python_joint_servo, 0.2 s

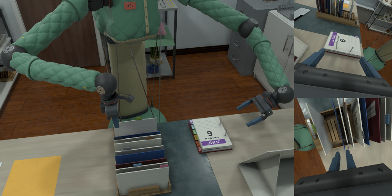R joints 63 58 -69 105 78 -87 -30, 758 -339 237, 2 8 -100, 97 -26 0, 18. L joints 58 44 -71 66 129 -79 82, 856 282 127, -23 -81 -54, -96 27 0, 110. Torso joints 779. Base. Camera 1575 -504 1012, -74 28 -62, 38 92 -3
right.servo_j([1.101, 1.006, -1.202, 1.834, 1.361, -1.518, -0.528])
right.gripper.move(0.018)
left.servo_j([1.009, 0.762, -1.232, 1.158, 2.250, -1.373, 1.433])
left.gripper.move(0.110)
torso.move(0.779)
base.move(0.000, 0.000, 0.000)

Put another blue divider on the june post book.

right.servo_j([1.081, 0.999, -1.209, 1.822, 1.345, -1.497, -0.544])
right.gripper.move(0.012)
